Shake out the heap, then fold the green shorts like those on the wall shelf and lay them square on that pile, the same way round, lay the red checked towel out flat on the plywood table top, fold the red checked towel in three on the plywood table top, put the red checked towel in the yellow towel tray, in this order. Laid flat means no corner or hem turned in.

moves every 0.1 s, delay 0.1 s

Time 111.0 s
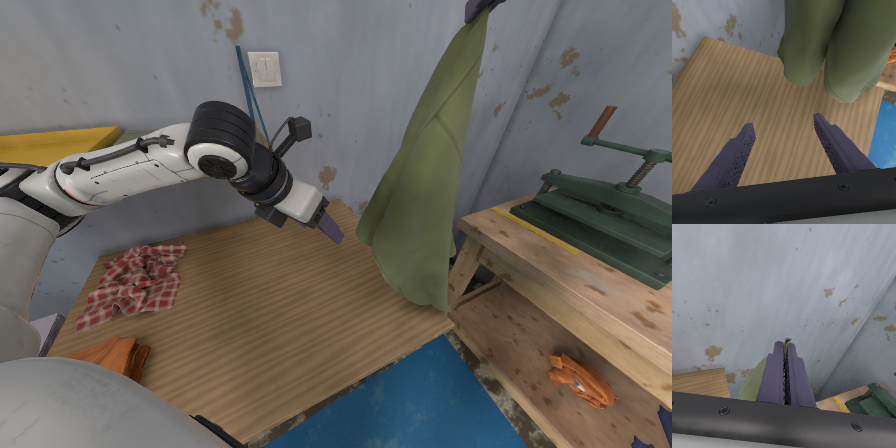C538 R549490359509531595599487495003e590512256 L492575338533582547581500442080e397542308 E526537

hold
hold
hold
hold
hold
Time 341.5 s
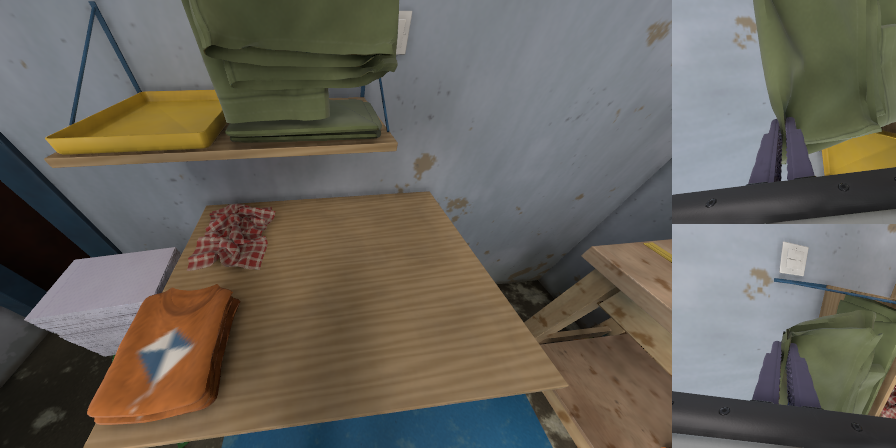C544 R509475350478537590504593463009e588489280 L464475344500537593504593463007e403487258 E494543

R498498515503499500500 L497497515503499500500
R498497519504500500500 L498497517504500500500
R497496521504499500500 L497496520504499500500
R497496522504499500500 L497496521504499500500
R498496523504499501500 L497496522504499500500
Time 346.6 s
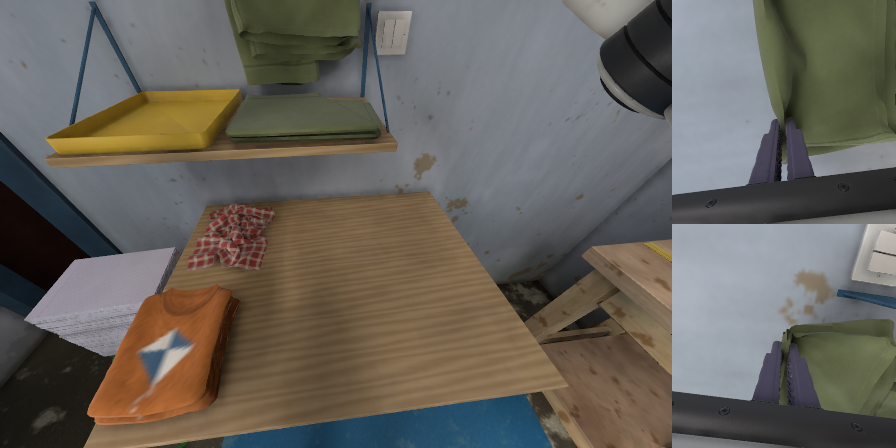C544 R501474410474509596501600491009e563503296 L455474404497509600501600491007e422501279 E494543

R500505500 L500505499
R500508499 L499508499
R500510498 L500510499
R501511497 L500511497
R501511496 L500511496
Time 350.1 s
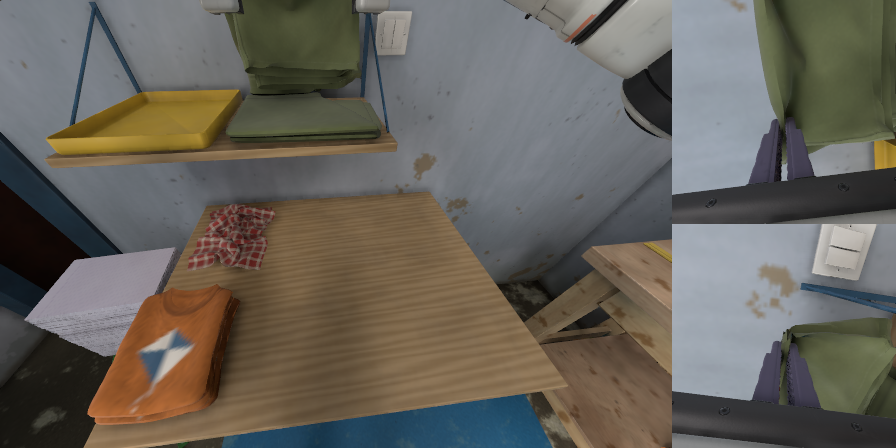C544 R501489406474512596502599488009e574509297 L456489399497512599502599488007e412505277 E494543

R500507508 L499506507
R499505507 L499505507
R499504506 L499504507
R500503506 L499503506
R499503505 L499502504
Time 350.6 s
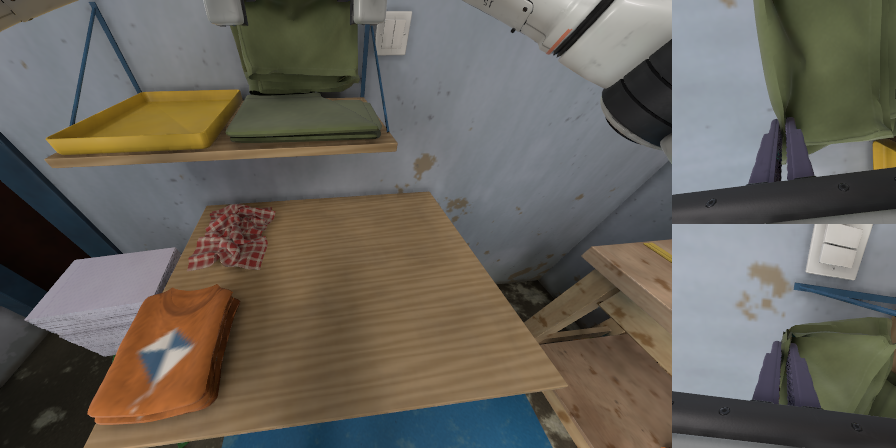C544 R501492410474512596502599488009e572510298 L455492403497512599502599488007e414507279 E494543

L500500502501500501500
hold
hold
hold
hold
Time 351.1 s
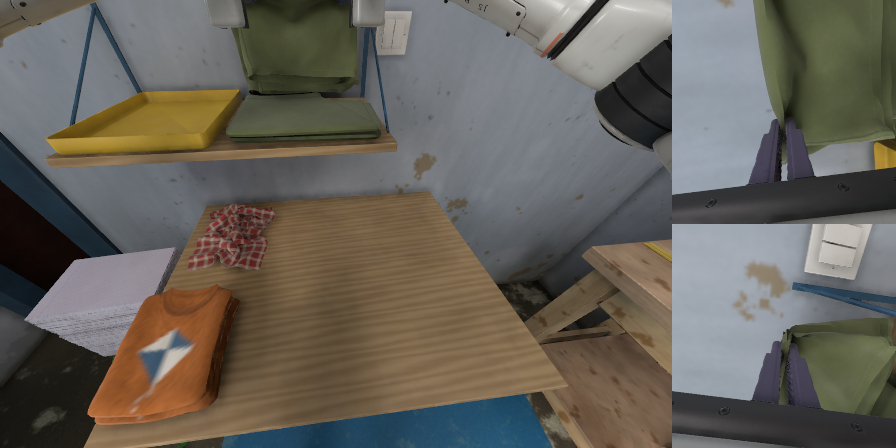C544 R501493411474512596502599488009e571511299 L455493404497512599501599488007e414507280 E494543

hold
hold
hold
hold
hold
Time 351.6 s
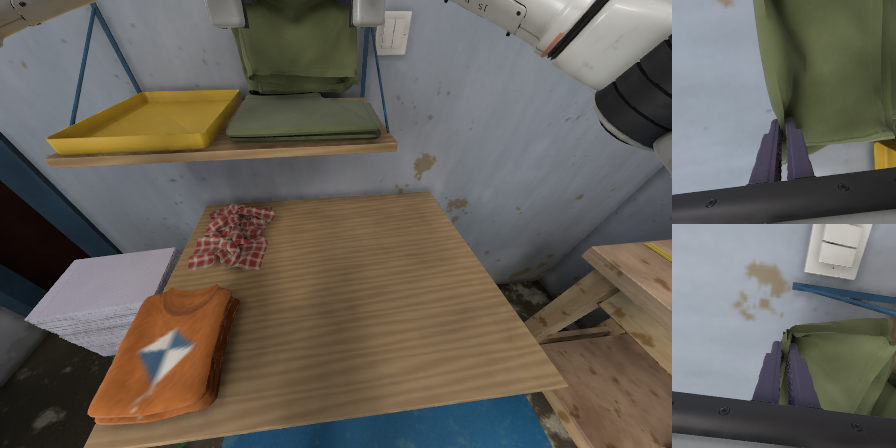C544 R501493411474512596502599488009e571511299 L455493404497512599501599488007e414507280 E494543

hold
hold
hold
hold
hold
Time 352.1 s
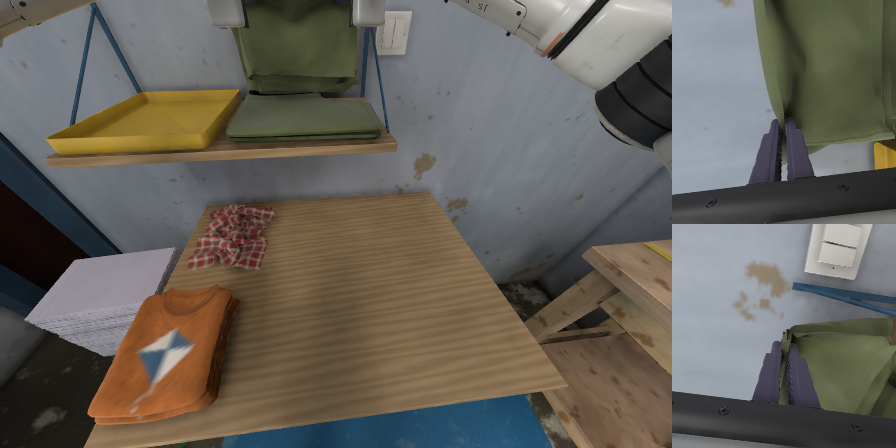C544 R501493411474512596502599488009e571511299 L455493404497512599501599488007e414507280 E494543

R501501498500500500500 L500502498500500499500
R501503497499500500500 L500504496499500499500
R501504495498500499500 L500505495498500500500
R501505493 L501505493498500500500
R502506490499500500500 L501506491
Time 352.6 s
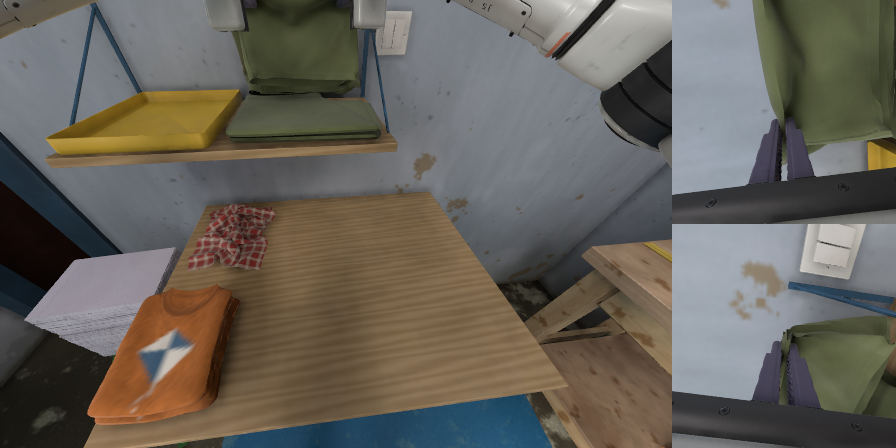C544 R501494409474514596502599486009e572511299 L455495402497514599502599486007e413507279 E494543

R502508490499500500500 L501507489499500499500
R502508490499500500500 L501508490
R501509490 L500509490499500500500
R501510491499500500500 L501510490499500500500
R501511491498500500500 L501510491499500500500
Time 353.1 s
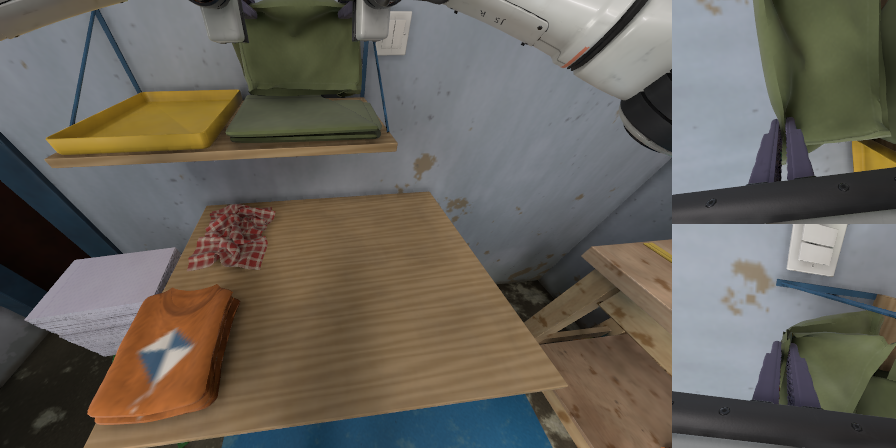C544 R502499403474516595502599485009e577512298 L456499397497516599502599484007e409508278 E494543

R502510490e508498497 L501510491499500500500
R502509490499500499500e508498497 L501510490498500500500
R502508489498500499500 L501509489
R502508489 L501507489498500499500
R501507490498500500500 L501507490
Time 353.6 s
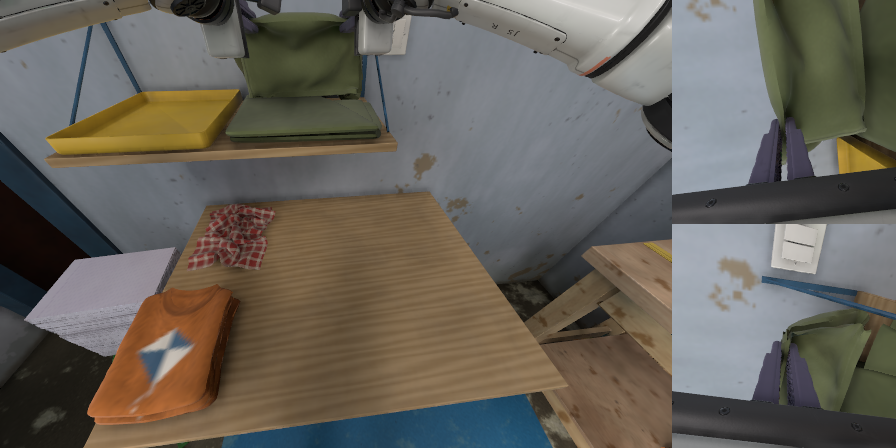C544 R503504398474519595503598481009e582512297 L457504391497519598502598481007e405509276 E494543

R502505492 L501505492e497497497
R501503494 L500504494499499500500
R501503495 L501502495
L501501497
hold
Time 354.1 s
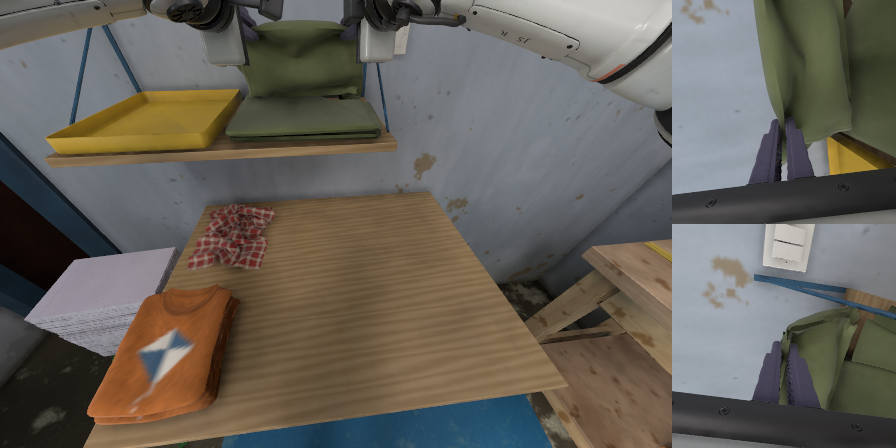C544 R503506394474520594503598480009e584513296 L457507388496521598503598479007e403508275 E494543

hold
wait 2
R500500497 L500500497
R501500494499501500500 L501500494
R501499491 L501500491
R501500489499500500500 L501500489499500500500
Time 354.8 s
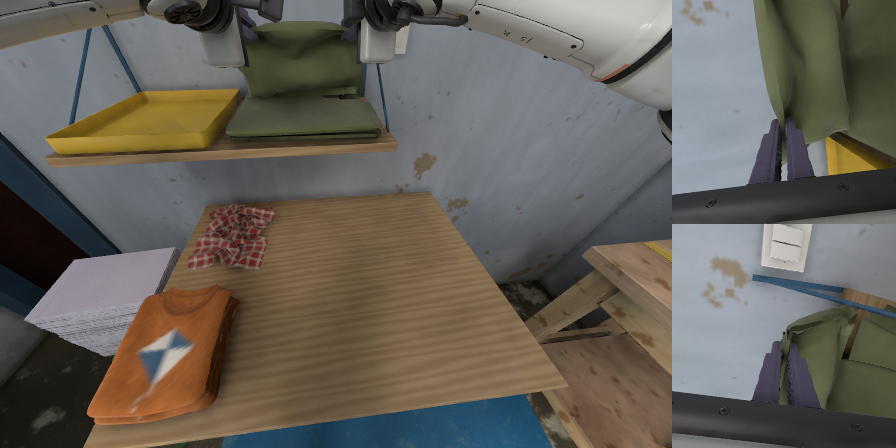C544 R503507393475521594503598479009e585513296 L458507386496521598503598479007e403508274 E494543

R501501488499500500500 L502501487
R501502487498500500500 L502501487499501500500
R501503486498500499500 L501502487498501499500
R502503487498500499500 L502503487498500499500
R502503488498500500500 L502503487498500500500
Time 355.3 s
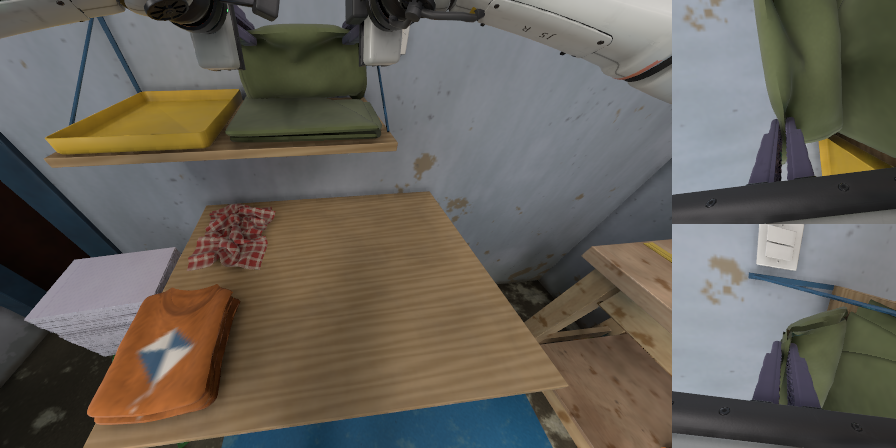C544 R504508386475524594504597476009e588512295 L459508379498524597503597477007e400508272 E494543

R502503489498500500500 L502502489498500500500
R501502491 L501502491
R500501493 L501502493
hold
R500500499 L500500499
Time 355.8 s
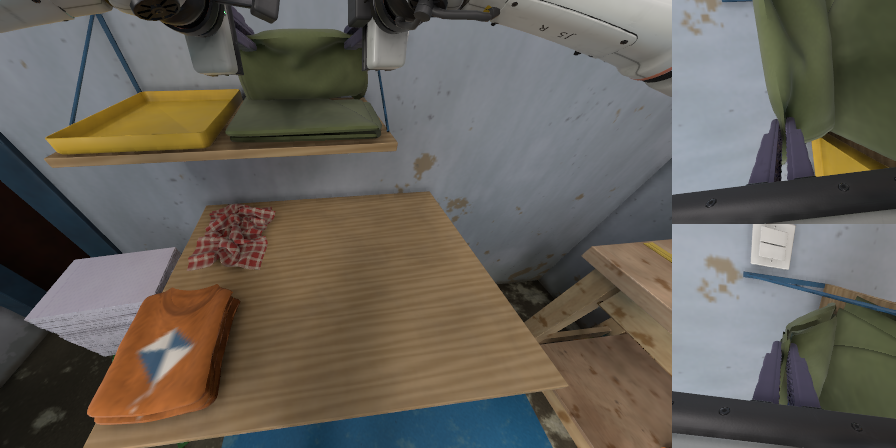C544 R505509381475526593504597474008e590512294 L459509374497526597503597475007e398507271 E494543

hold
hold
hold
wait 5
R501501498 L500501498
R501503496499500500500 L500503495
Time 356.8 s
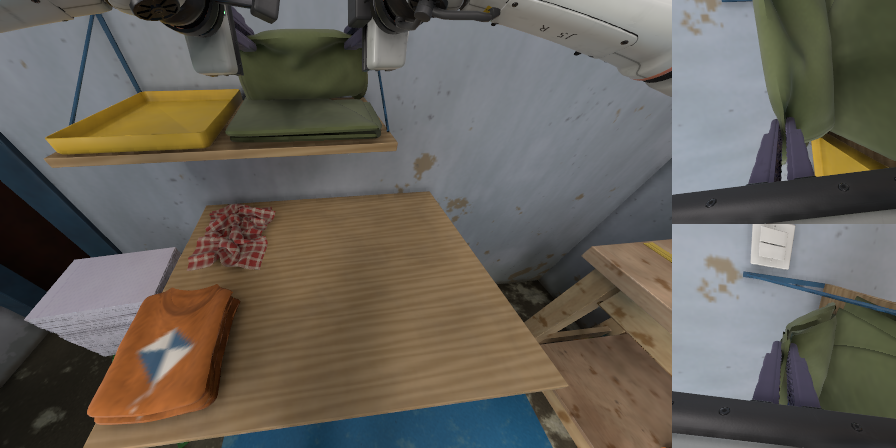C544 R505509381475526593504597474008e590512294 L459509374497526597503597474007e398507271 E494543

R501505493 L501505493499500499500
R501506491499500500500 L501506492498499499500
R501508490499500500500 L501507490
R502509490498500500500 L502508489499500500500
R502509489 L501509489498500500500e496498496
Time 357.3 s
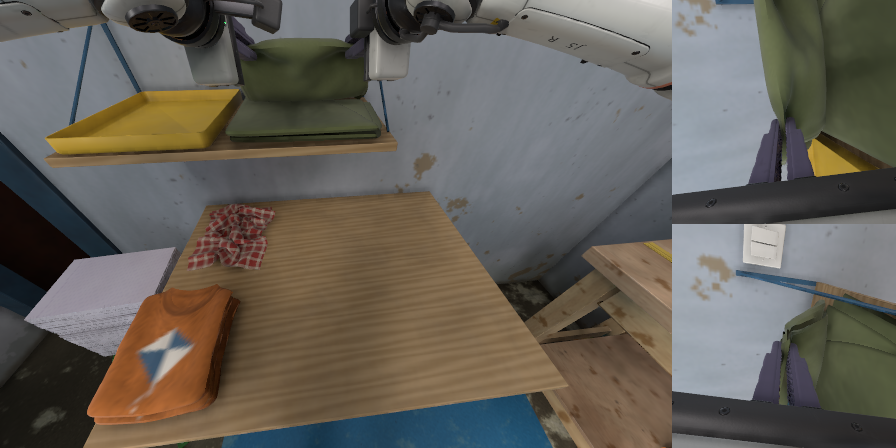C544 R505513377475528593504596472008e592512293 L460513370497527596504596473007e397508270 E494543

R502510488498500499500 L501510489
R502511489 L502510489498500500500
R501511490498500500500 L501511489
R501512490 L501511489498500499500
R501512489498500500500 L501512489
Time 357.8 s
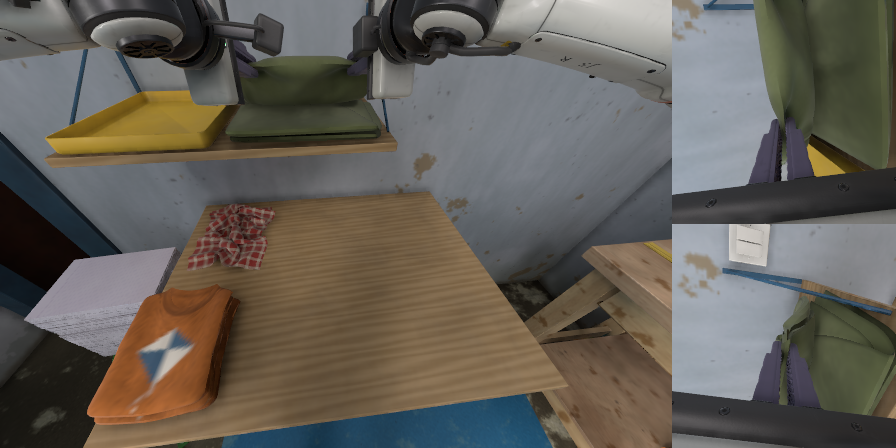C544 R506518371475531592504595469008e595514292 L461519364497530595504595470007e395508269 E494543

R502512489 L502512490498500500500
R502512490 L501512490
R501512491499500500500e504500498 L501512490
R501512491498500499500 L501512491499500499500
R501511491 L501512491498500499500
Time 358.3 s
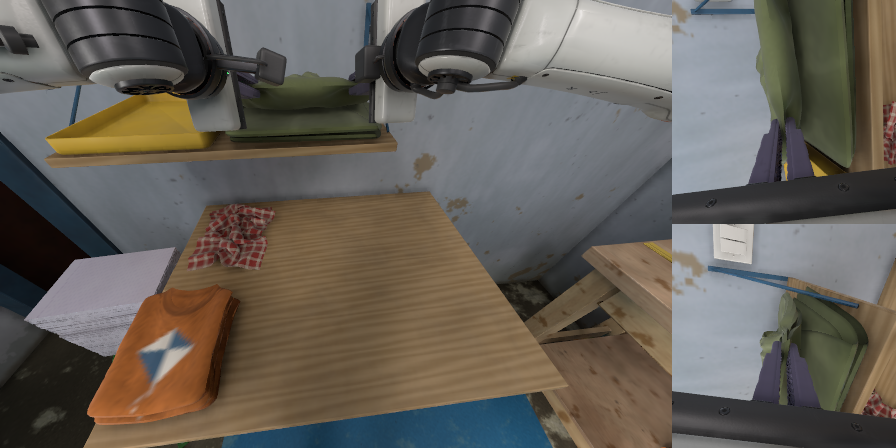C544 R507525365475533591504594467008e597516291 L462525359497532595505595468007e393510268 E494543

R501512491499500500500 L501512491
R501511492 L502511492
R501509494499500500500 L501509494499500500500
R501507495 L500507495
R500505496 L500505496
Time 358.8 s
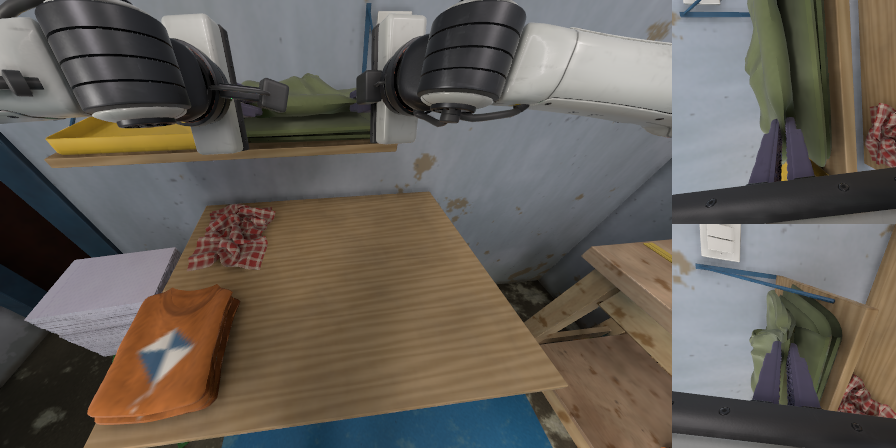C544 R508531361475534591505594466008e599517291 L462531355498534594505594466007e392512268 E494543

R500503498
L500501499
hold
hold
R500499498 L501500499
R500499497 L501499497
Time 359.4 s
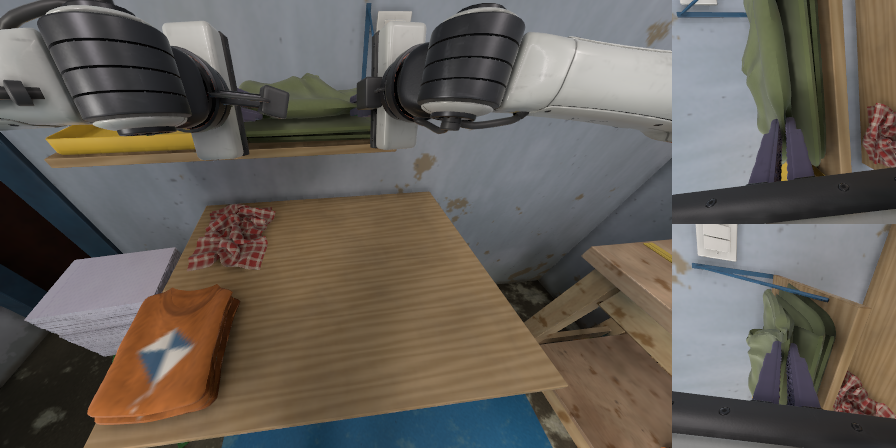C544 R508532361475534590505594466008e599518291 L462532354497534594505594466007e392512268 E494543

R501498495 L501499495
R501498494 L501499494
R501499493 L501499493
R501500493 L501499493
R501501493 L501501493e500496498
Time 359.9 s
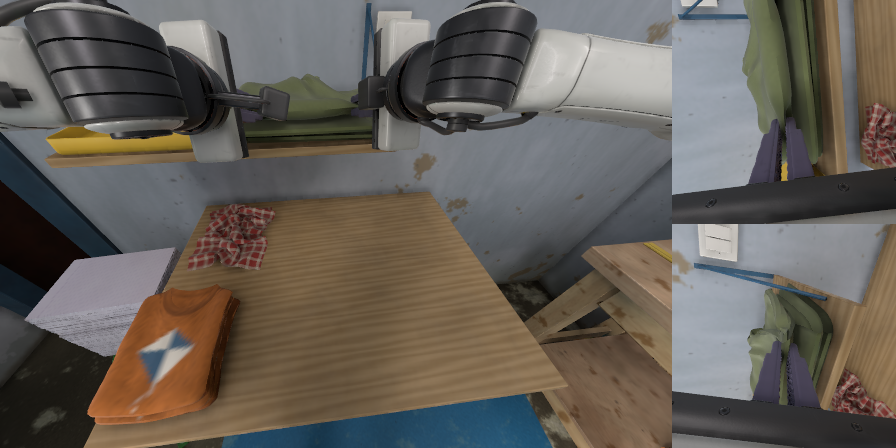C544 R508532358475534591505594466008e600517291 L463532352498534594505594466007e392512268 E494543

R501502493 L501502494
R501502495 L500501495500500501500
R500502497 L500501497
hold
hold
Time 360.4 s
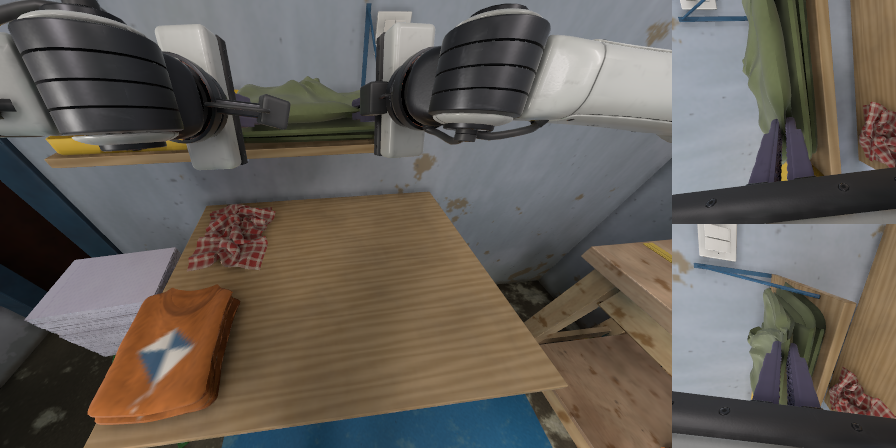C544 R509532355475534591505594466008e600517290 L463533349497534594504594466007e392511267 E494543

L500500499
hold
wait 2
R500502500501500500500 L500502500501500499500
R500504501502500500500 L500504501
R500505501502500500500 L500506501501500500500
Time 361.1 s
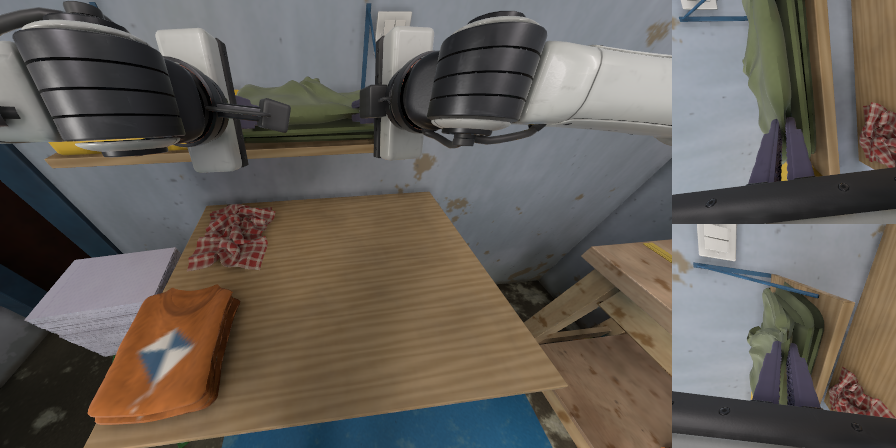C544 R508533355475533591505594467008e600518290 L463533349497534594505594467007e392511268 E494543

R500505501502500500500 L500505501502500500500
R500506502 L500506501502500500500
R500506502501500500500 L500508502
R500505502
hold
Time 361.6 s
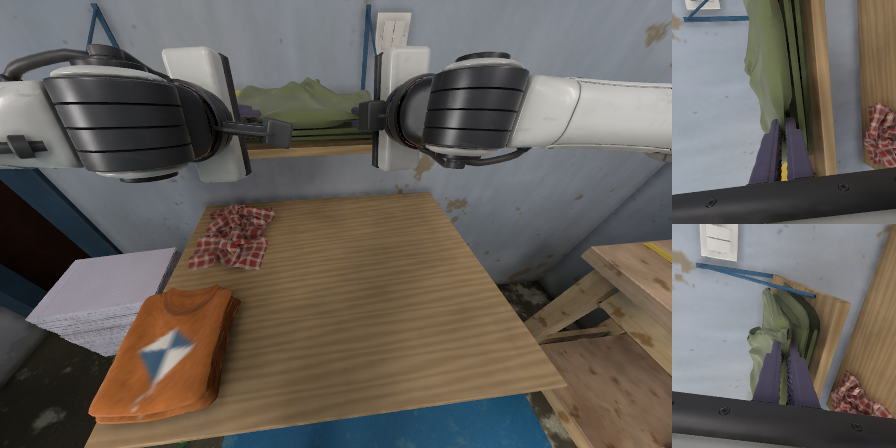C543 R508535356475530592504595470008e600520291 L463535349497529596505596471006e392513269 E494543

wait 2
R500503500498500500516
R501502498498500500518
R502500492
R504498486499500500520
R505501480
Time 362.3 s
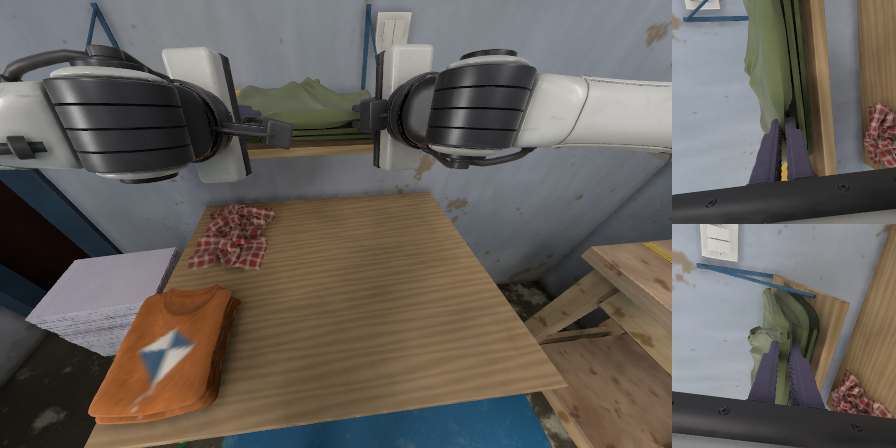C543 R509534354475529592504596471024e601519291 L463535349497530595505595471007e392513269 E494543

R507495480497500500500
R508486486496499499500e508487489
R508483491493498499504
R509480495492498499500
R510478498492498498503
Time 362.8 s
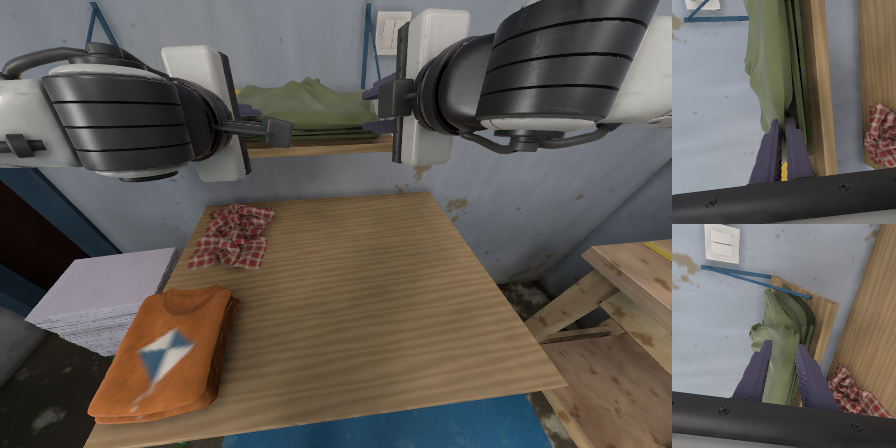C543 R513529345474536590506593465032e605515286 L463534349497529596504596471006e392513269 E494543

R509478501492498498500
R506480504492498499500
R503482510494498499500
R499484516496499498503
R496487521497500498500
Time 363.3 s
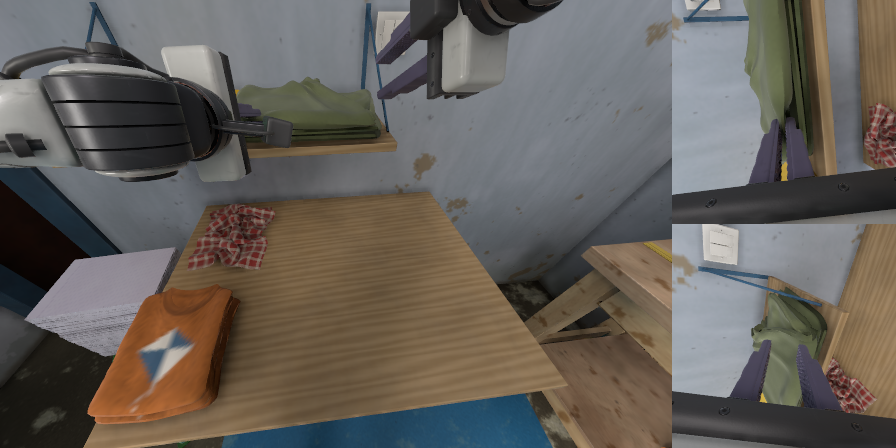C543 R517517346471548583510587452035e606510283 L463534349497529596504596471006e392513269 E494543

R494488524497500498500
R494489525497500498500
R494489525497500497503
R495488525497499497500
R495488524498499498500
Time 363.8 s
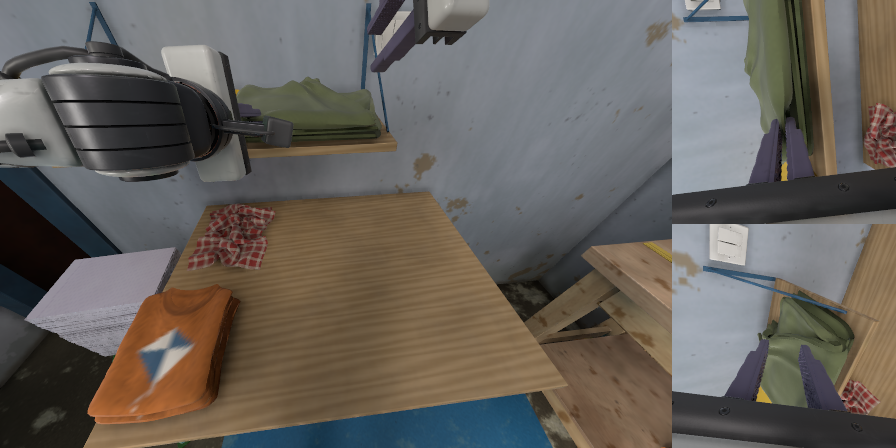C543 R514510358473555579514583446041e597505287 L463534349497529596504596471006e392513269 E494543

R494488524498500498500
R494489523497500498503
R495491521497500498500
R496492518
R497494514499500499500
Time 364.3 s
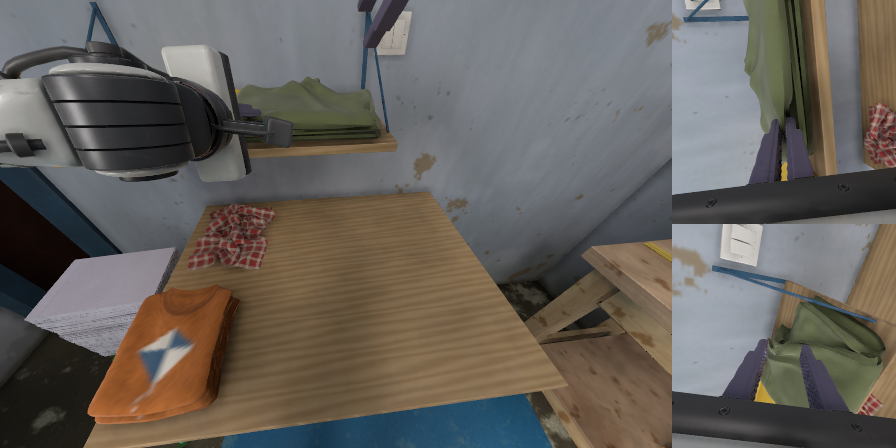C543 R511504370475561575518579442044e585501291 L463534349497529596504596471006e392513269 E494543

R498495511
hold
hold
hold
hold
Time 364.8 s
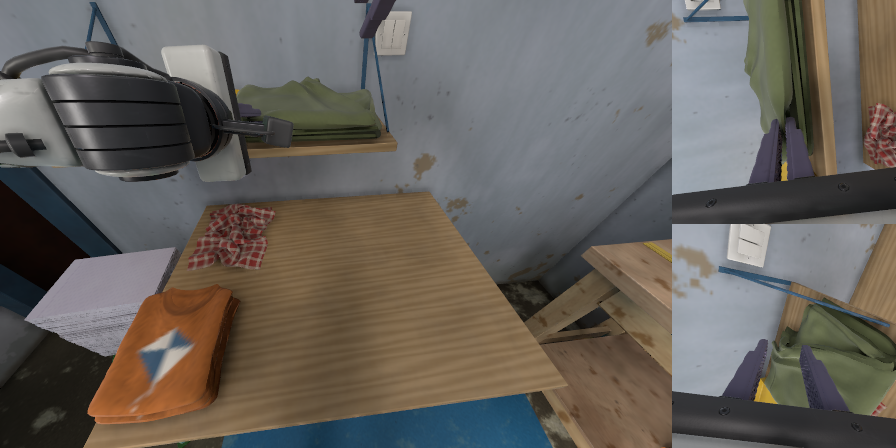C543 R510502375476562574519578441044e580500292 L463534349497529596504596471006e392513269 E494543

R500501502
R500501503
hold
hold
hold
R502503503500498500500
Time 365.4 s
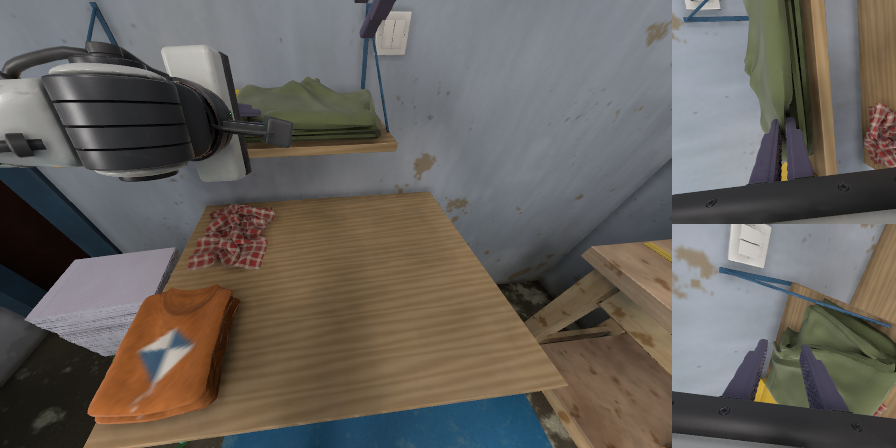C543 R510502375476562575519578441044e580500292 L463534349497529596504596471006e392513269 E494543

R505505504501496500500
R507506505501493501500 L499506503
R508507505501490501497
R510508506502489501500
R512509507502488502500
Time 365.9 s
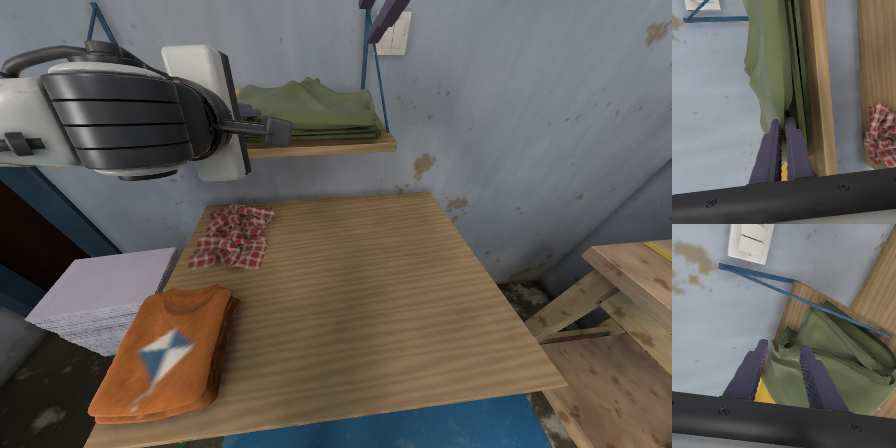C543 R513504376468561573524580444044e586504292 L463534349497530595504595471006e391513269 E494543

R512510506502487502496 L499505503
R512509506502486502497
R512509506502486501500e516515497
R512510506502487501500
R510509505502488501500
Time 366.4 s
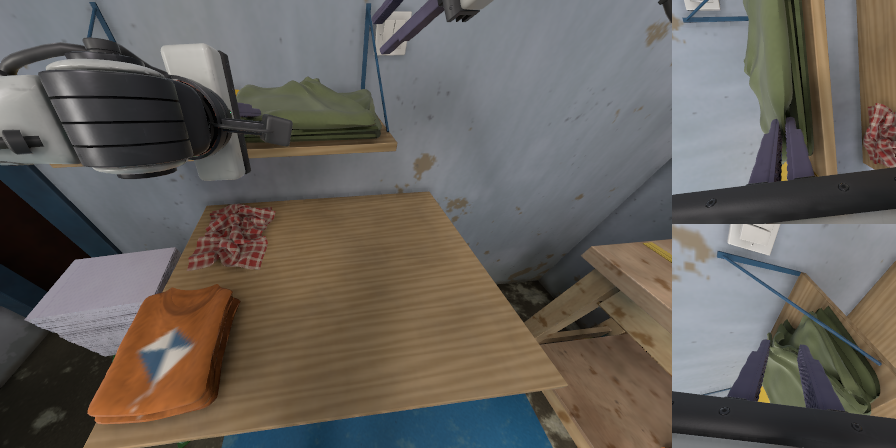C543 R519508379449556565534583455038e596513291 L463534349497530595504595470007e391513268 E494543

R509507505502489502500 L499504503
R508506505501492501497
R506506504501496500497
R502503502501498500500
hold
